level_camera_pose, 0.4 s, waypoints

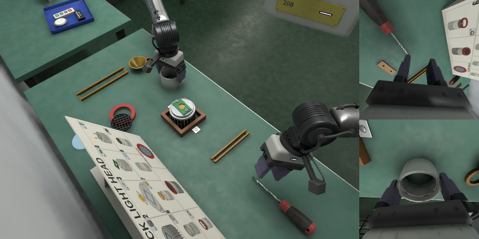R -79 669 685, 0 100 0, -82 0 58, 85. L 184 597 245, -37 91 -21, -93 -37 1, 38. Base. Camera 1537, -6 82 57, 100 7 0
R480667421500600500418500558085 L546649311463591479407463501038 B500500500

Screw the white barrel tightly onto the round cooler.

R481661420500600500416500554075
